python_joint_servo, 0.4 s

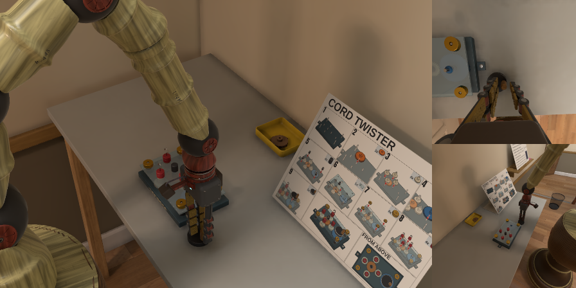R joints -6 8 42 109 0 21 4, 450 48 46, 0 0 -100, 5 -100 0, 29. Torso joints 247. Base. Camera 42 -740 1034, 38 67 -64, 87 -50 -1
arm.servo_j([-0.112, 0.132, 0.727, 1.905, -0.003, 0.369, 0.068])
arm.gripper.move(0.029)
torso.move(0.247)
base.move(0.000, 0.000, 0.000)

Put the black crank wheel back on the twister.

arm.servo_j([-0.112, 0.143, 0.736, 1.899, -0.003, 0.351, 0.068])
